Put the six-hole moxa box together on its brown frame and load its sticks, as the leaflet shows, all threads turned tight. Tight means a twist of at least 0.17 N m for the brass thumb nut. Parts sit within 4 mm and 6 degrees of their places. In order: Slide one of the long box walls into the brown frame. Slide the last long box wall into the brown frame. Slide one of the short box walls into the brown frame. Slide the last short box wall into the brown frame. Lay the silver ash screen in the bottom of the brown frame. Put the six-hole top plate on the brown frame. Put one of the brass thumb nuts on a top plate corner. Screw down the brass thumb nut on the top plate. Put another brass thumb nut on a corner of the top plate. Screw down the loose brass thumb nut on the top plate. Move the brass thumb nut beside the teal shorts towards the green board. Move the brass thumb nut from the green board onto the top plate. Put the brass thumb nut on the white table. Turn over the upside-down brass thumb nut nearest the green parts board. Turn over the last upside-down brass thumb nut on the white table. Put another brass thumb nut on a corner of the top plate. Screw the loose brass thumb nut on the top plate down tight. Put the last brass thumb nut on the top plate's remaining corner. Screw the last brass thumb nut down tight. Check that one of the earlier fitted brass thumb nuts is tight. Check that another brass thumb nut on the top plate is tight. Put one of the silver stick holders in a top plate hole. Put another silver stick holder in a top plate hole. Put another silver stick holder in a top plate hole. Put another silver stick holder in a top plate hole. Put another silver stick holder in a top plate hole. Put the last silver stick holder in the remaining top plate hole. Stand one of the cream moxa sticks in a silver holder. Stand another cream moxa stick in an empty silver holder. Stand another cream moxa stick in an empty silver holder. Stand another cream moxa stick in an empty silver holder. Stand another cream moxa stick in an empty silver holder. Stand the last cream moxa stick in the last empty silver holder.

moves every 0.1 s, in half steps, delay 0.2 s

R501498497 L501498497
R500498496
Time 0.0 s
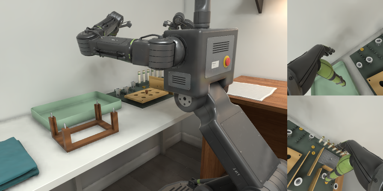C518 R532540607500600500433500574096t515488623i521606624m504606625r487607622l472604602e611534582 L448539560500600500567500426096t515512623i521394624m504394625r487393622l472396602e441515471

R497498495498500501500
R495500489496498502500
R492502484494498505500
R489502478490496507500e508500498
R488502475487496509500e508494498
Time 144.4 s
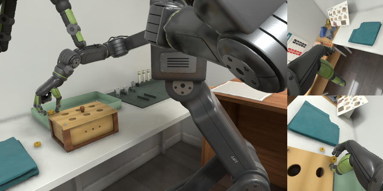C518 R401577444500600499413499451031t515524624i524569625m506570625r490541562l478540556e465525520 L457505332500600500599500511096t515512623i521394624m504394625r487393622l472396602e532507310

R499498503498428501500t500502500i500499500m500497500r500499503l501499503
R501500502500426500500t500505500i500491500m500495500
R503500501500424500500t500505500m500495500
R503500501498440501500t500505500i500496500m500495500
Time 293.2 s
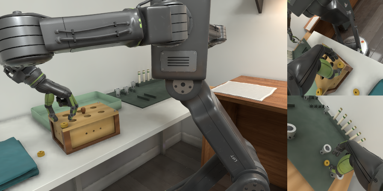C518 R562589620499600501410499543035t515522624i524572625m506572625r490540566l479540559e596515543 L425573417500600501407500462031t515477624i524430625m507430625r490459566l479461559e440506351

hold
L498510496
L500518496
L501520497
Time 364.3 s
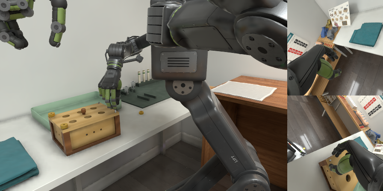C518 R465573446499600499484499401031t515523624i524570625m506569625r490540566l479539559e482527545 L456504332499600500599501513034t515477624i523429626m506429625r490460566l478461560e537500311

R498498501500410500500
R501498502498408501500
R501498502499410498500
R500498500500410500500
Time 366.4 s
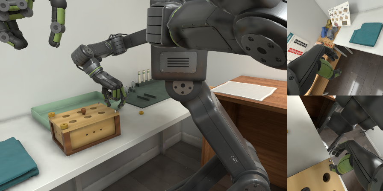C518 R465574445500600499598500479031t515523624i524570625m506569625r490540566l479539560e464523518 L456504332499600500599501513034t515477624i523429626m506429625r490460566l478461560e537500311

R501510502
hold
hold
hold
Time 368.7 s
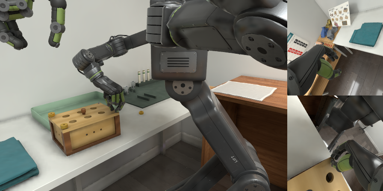C518 R465578445499600499596501471006t515537623i524558625m506558624r490540565l479539559e465525519 L456504332499600500599501513034t515477624i523429626m506429625r490460566l478461560e537500311

R502498504498592501500t500499500
R503498501498592501500
R503498501498592501500
R503498501498588501500
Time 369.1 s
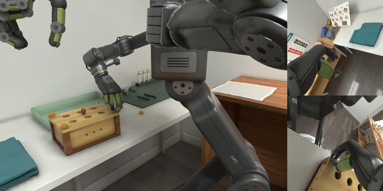C518 R465578446499600500560500420012t515533624i524560625m506560625r490540566l478539560e472526534 L456504332499600500599501513034t515477624i523429626m506429625r490460566l478461560e537501311

R504498500500588500500e539526530
R504500500500588500500
R501500502498588501500e534554501
R499498503498582501500
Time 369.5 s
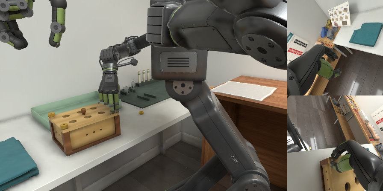C518 R465577446499600500497500400013t515533624i524561625m506560625r490540566l478539560e481529544 L456504332499600500599501513034t515477624i523429626m506429625r490460566l478461560e537500311

R500498500500570500500
R500498500500544500500
hold
hold
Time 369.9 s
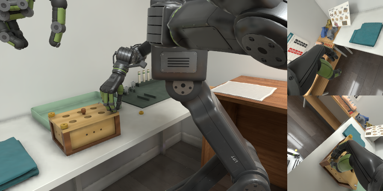C518 R466577446500600498441498419013t515533624i524561625m506560625r490540566l478539560e487540542 L456504332499600500599501513034t515477624i523429626m506429625r490460566l478461560e537501311

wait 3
R501500502
hold
hold
R501500502t500491500i500509500m500509500
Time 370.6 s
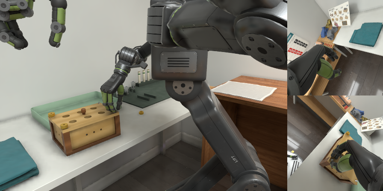C518 R466578446500600499435499424013t515533624i524561625m506560625r490540566l478539560e487542541 L456504332499600500599501513034t515477624i523429626m506429625r490460566l478461560e537501311

hold
hold
Rm500503500
hold
hold
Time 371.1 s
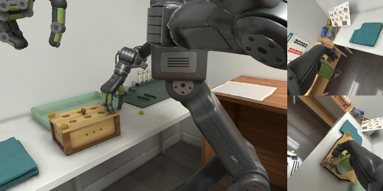C518 R466578446500600499435499424029t515525624i524569625m506569625r490540566l478539560e487542541 L456504332499600500599501513034t515477624i523429626m506429625r490460566l478461560e537501311

R499496503
R499488503
R501480502
R501478502
R499482503501482502500
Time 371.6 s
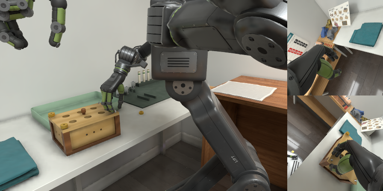C518 R466576446500600498435499424031t515524624i524569625m506570625r490540566l478539560e487541541 L456504332499600500599501513034t515477624i523429626m506429625r490460566l478461560e537501311

R501490502502446499500
R499498503502420499500
R497498504499410498500
R497498504497410499500
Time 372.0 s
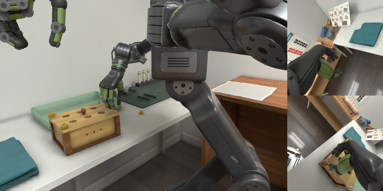C518 R466573446500600500458500409031t515524624i524569625m506570625r490540566l478539560e485536543 L456504332499600500599501513034t515477624i523429626m506429625r490460566l478461560e537501311

R498496501497408499500
R498498501499410498500
R498498501499410498500
R500498500499408498500
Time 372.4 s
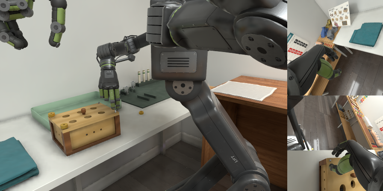C518 R465573446499600500525500403031t515524624i524569625m506570625r490540566l478539560e479526542 L456504332499600500599501513034t515477624i523429626m506429625r490460566l478461560e537501311

R500498500500410500500
R501498502500410500500
R501498502500408500500
R500498500500426500500
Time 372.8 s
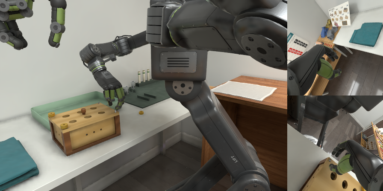C518 R465573446499600499585500448031t515524624i524569625m506570625r490540566l478539560e468525526 L456504332499600500599501513034t515477624i523429626m506429625r490460566l478461560e537501311

R500498500500464500500
hold
hold
R502500504501500502500
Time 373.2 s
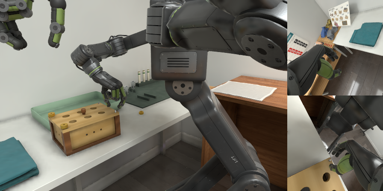C518 R465573445500600499598500479031t515524624i524569625m506570625r490540566l478539560e464524518 L456504332499600500599501513034t515477624i523429626m506429625r490460566l478461560e537500311

hold
hold
hold
R503506501
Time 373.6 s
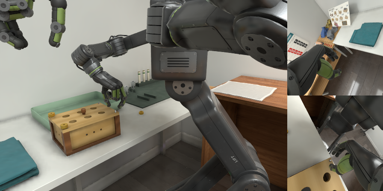C518 R465573446499600499598501479031t515524624i524569625m506570625r490540566l478539560e464524518 L456504332499600500599501513034t515477624i523429626m506429625r490460566l478461560e537500311

R503514501
R503520501
R501518502
R501510502
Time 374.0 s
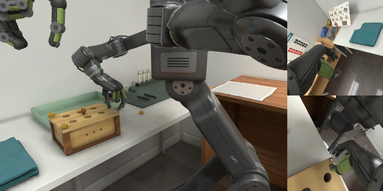C518 R465575445499600499598501479031t515524624i524569625m506570625r490540566l478539560e464525517 L456504332499600500599501513034t515477624i523429626m506429625r490460566l478461560e537500311

hold
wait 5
R501496502
hold
hold
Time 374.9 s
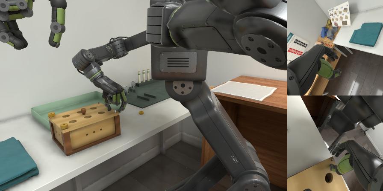C518 R465578445499600499598501479031t515524624i524569625m506570625r490540566l478539560e465527517 L456504332499600500599501513034t515477624i523429626m506429625r490460566l478461560e537500311

hold
R501502502
R503504501t500505500i500495500m500495500
Ri500491500
Rt500505500i500496500m500495500
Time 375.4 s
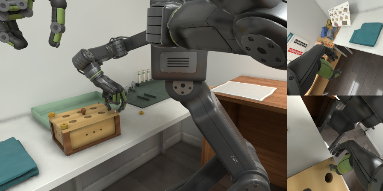C518 R465578446499600499598501479031t515524624i524569625m506570625r490540566l478539560e465527517 L456504332499600500599501513034t515477624i523429626m506429625r490460566l478461560e537500311

Rt500504500i500496500m500495500
Rt500504500m500495500
Rt500499500i499500500m500499500
Rt501505499i499498500m500497499r500500499l501500499
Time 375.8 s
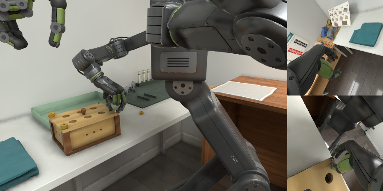C518 R465578445499600499598501479019t515530624i524563625m506564626r490540566l478539560e465527517 L456504332499600500599501513034t515477624i523429626m506429625r490460566l478461560e537500311

Rt501500500i500501500m500499500r500500499l501500500
Rt501506499i500497500m500496499l500500499
Rt501511497i499494498m500494498r500500497l500500497
Rt501515495i499492498m500493497l501500497
R501498502500508500500t499496502i500502501m500503501r500500501l500500501e500494504
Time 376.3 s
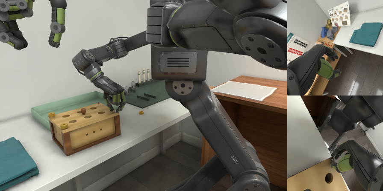C518 R465578445499600499598501479012t516533624i524561625m506560625r490540566l479539559e465527517 L456504332499600500599501513034t515477624i523429626m506429625r490460566l478461560e537500311

R501498502500522500500t499490503r500500502l500500502e503494516
R502500504500550500500t499488504r500500502
R502500504498578501500t500495501r500500501
R502498504498590501500t500499500
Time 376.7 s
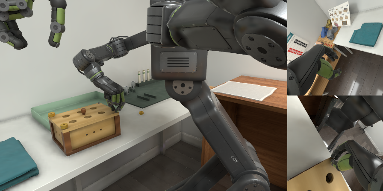C518 R465578445499600500594501467010t515535624i523560626m506559625r490540565l479539559e466527522 L456504332499600500599501513034t515477624i523429626m506429625r490460566l478461560e537501311

R502498504498592501500
R501498502498590501500t500501500e542500562
R503498501498590501500
R503498501498592501500
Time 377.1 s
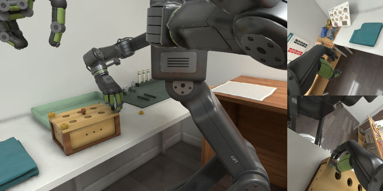C518 R465578446499600500560500420013t515532625i523561626m506560625r490540566l479539559e473529534 L456504332499600500599501513034t515477624i523429626m506429625r490460566l478461560e537500311

R503500501500592500500
R503500501500592500500
R503498501498590501500
R501498502498580501500
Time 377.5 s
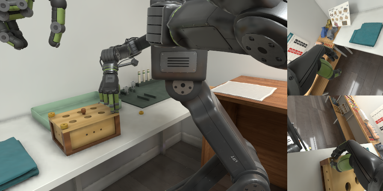C518 R465578446499600500496500400013t515533625i523561626m506560625r490540566l479539559e482530544 L456504332499600500599501513034t515477624i523429626m506429625r490460566l478461560e537500311

R500498500498568501500
R500498500498542501500
hold
hold
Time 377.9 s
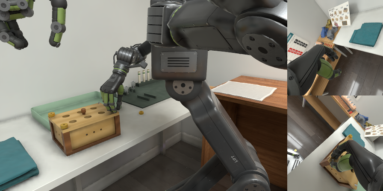C518 R466578446499600498440498420012t515533625i523561626m506560625r490540566l479539559e487540542 L456504332499600500599501513034t515477624i523429626m506429625r490460566l478461560e537500311

R499500503
hold
R499500503
R499502503
R499502503502500499500
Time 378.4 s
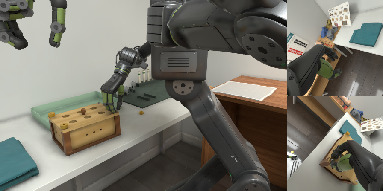C518 R466578446499600498435498424012t515533625i523561626m506560625r490540566l479539559e488542542 L456504332499600500599501513034t515477624i523429626m506429625r490460566l478461560e537500311

hold
R501498502
hold
Rt500491500i500509500m500510500
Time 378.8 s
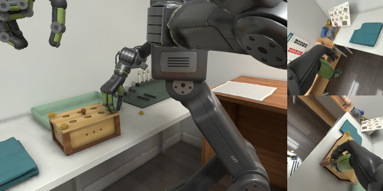C518 R466578446499600499435499424012t515533625i523561626m506560625r490540566l479539559e487541541 L456504332499600500599501513034t515477624i523429626m506429625r490460566l478461560e537500311

hold
hold
hold
hold
hold
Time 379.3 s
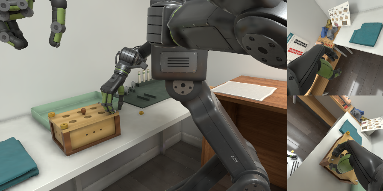C518 R466578446499600499435499424029t515525625i523569626m506570625r490540566l479539559e487541541 L456504332499600500599501513034t515477624i523429626m506429625r490460566l478461560e537500311

R501494502
R501488502
R501480502
R501478502
R499482503500478500500
